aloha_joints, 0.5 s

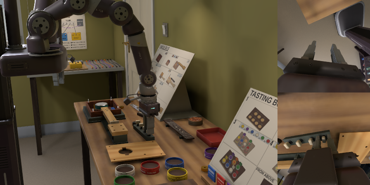R joints 10 60 34 72 0 14 -15, 447 -256 41, 0 0 -100, 8 -100 0, 25. L joints 73 42 26 127 0 -15 74, 128 408 137, 0 0 -100, -54 -84 0, 50. Torso joints 863. Base. Camera 40 -1588 549, 26 94 -24, 96 -27 -3
[1.274, 0.733, 0.456, 2.220, 0.003, -0.269, 1.300, 0.54, 0.175, 1.045, 0.601, 1.252, 0.008, 0.245, -0.264, 0.26, 0.863, 0.000, 0.000, 0.000]

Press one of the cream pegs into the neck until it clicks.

[1.274, 0.733, 0.456, 2.220, 0.004, -0.269, 1.300, 0.54, 0.176, 1.047, 0.600, 1.250, 0.005, 0.246, -0.261, 0.00, 0.863, 0.000, 0.000, 0.000]
